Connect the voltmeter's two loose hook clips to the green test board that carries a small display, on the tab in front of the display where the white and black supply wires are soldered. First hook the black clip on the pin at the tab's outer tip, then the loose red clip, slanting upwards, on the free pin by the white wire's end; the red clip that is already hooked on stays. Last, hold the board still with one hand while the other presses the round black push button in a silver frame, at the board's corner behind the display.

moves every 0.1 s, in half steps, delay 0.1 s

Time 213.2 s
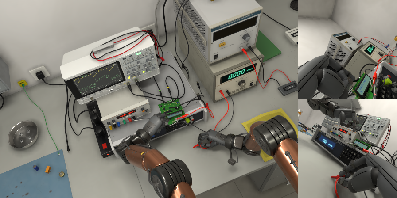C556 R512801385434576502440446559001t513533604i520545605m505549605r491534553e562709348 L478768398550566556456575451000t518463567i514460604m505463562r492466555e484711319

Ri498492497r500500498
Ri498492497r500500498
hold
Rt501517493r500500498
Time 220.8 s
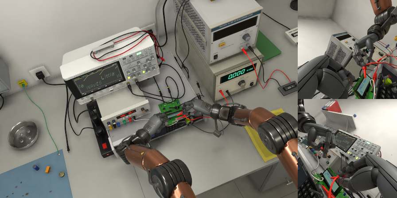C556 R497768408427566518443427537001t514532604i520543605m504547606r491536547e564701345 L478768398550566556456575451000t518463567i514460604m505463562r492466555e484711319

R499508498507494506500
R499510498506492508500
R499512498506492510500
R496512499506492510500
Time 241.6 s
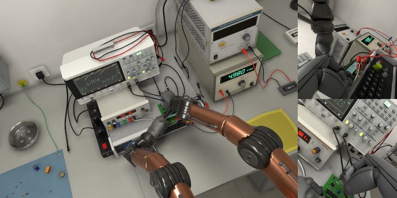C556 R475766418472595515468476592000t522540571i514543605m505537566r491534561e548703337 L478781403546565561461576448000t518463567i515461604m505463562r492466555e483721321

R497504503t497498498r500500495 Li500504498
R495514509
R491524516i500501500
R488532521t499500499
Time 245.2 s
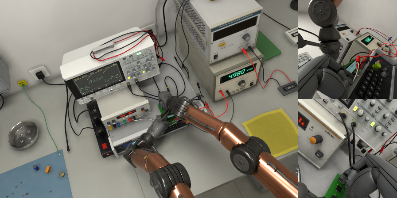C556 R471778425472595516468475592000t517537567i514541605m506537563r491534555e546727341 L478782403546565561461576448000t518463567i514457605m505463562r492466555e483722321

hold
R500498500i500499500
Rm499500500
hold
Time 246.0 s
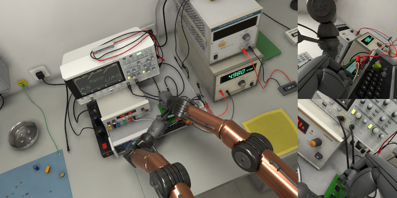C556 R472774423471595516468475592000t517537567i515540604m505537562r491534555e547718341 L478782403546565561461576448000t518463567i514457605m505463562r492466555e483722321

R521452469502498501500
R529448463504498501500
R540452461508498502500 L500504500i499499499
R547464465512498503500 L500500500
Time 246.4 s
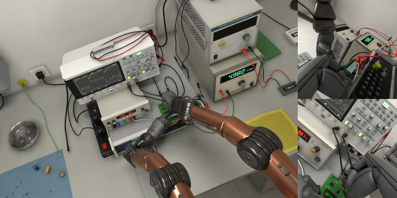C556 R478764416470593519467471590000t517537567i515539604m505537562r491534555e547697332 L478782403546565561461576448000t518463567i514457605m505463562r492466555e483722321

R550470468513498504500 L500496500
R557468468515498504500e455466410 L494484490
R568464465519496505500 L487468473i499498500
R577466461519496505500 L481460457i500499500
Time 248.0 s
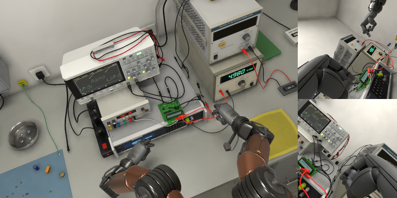C556 R524749392459579545467441573000t517537567i515539604m505537562r491534555e537680298 L463764369545565561461576447000t518463567i515460604m505463562r492466555e477698310

hold
hold
hold
hold
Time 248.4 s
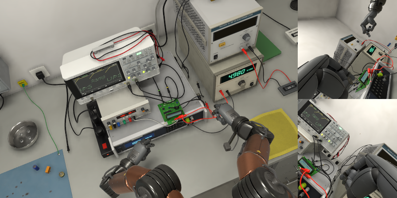C556 R524749392459579545467441573000t517537567i515539604m505537562r491534555e537680298 L463764369545565560461576447000t518463567i515460604m505463562r492466555e477698310

hold
hold
hold
hold
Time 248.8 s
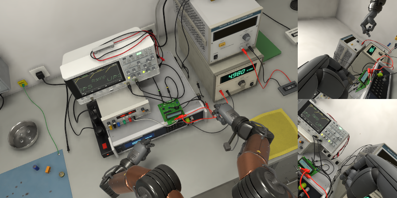C556 R524749392459579545467441573000t517537567i515539604m505537562r491534555e537680298 L463764369545565560461576447000t518463567i515460604m505463562r492466555e477698310

hold
hold
hold
hold
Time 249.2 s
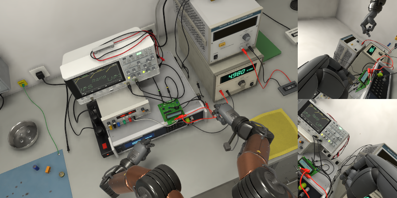C556 R524749392459579545467441573000t517537567i515539604m505537562r491534555e537680298 L463764369545565560461576447000t518463567i515460604m505463562r492466555e477698310

done
